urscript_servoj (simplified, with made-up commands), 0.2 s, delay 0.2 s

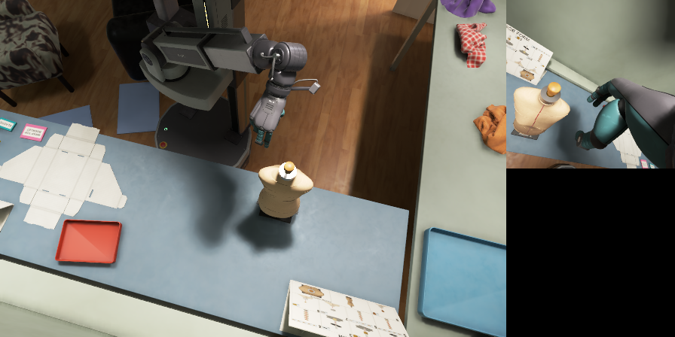R joints -81 124 191 -39 -110 60, 243 575 1303, 1 1 -100, 100 6 1, 60, tips 15 10 122, 23 85 123, 6 85 123, -9 31 78, -18 32 69. Torso joints 627. Base. Camera 635 755 2178, -29 -18 -94, -52 86 0
servoj([-1.4216, 2.1641, 0.191, -0.6854, -1.9114, 1.0480])
rq_move(91)
set_thumb([0.015, 0.010, 0.122])
set_index([0.023, 0.085, 0.123])
set_middle([0.006, 0.085, 0.123])
set_ring([-0.009, 0.031, 0.078])
set_little([-0.018, 0.032, 0.069])
set_torso([0.627])
set_base([0.000, 0.000, 0.0000])

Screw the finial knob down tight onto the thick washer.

servoj([-1.4217, 2.1719, 0.184, -0.6774, -1.9152, 1.0292])
set_thumb([0.014, 0.010, 0.122])
set_middle([0.006, 0.084, 0.123])
set_ring([-0.009, 0.031, 0.077])
set_little([-0.018, 0.032, 0.071])
set_base([0.000, 0.000, -0.0004])
